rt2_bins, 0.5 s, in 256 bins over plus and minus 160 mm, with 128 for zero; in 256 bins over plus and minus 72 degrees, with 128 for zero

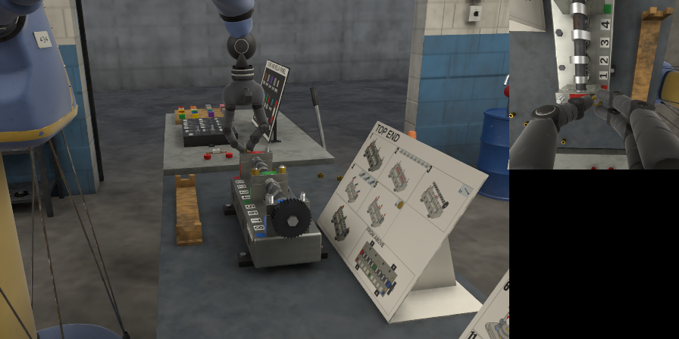R 668 -118 182, 1 0 -100, -100 -1 -1, 3, tips 0 -14 176, 15 12 177, -15 12 177. Base. Camera 561 -1335 513, 10 94 -31, 99 -11 -2

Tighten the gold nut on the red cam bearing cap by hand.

0 127 125 128 129 128 35 255 128 128 128 128 128 128 128 128 128 128 128 128
